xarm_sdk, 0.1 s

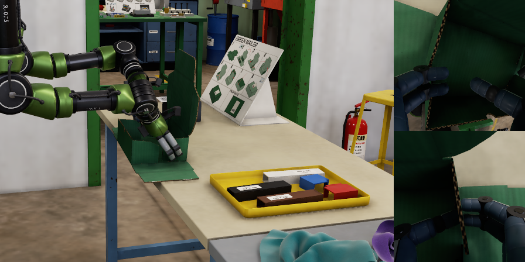R 522 -105 820, 52 0 -85, 0 -100 0, 0, tips 0 -4 124, 12 9 131, -12 10 132. L 491 108 871, 12 -34 -93, 9 -93 35, 26, tips 0 22 129, 12 -21 131, -12 -20 131. Base. Camera -15 -1802 1384, 32 91 -26, 94 -33 3
right.set_servo_cartesian([521.7, -105.5, 819.9, 179.7, -31.5, 0.2])
right.set_gripper_position(0)
right.move_thumb(0.0, -4.2, 124.3)
right.move_index(11.5, 8.8, 130.9)
right.move_middle(-11.5, 10.0, 131.6)
left.set_servo_cartesian([490.6, 107.9, 871.1, 159.3, -4.8, 7.6])
left.set_gripper_position(175)
left.move_thumb(0.0, 22.1, 129.4)
left.move_index(11.5, -21.4, 130.7)
left.move_middle(-11.5, -20.4, 130.6)
base.move(0.0, 0.0, 0.0)

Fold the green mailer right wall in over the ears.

right.set_servo_cartesian([520.7, -105.6, 814.5, 180.1, -30.9, 0.1])
right.move_thumb(0.0, 6.0, 118.9)
right.move_index(11.5, -4.1, 124.0)
right.move_middle(-11.5, -6.9, 119.6)
left.set_servo_cartesian([490.7, 107.3, 865.6, 159.0, -4.9, 7.7])
left.set_gripper_position(190)
left.move_thumb(0.0, 22.1, 129.5)
left.move_index(11.5, -22.1, 130.8)
left.move_middle(-11.5, -24.8, 132.4)
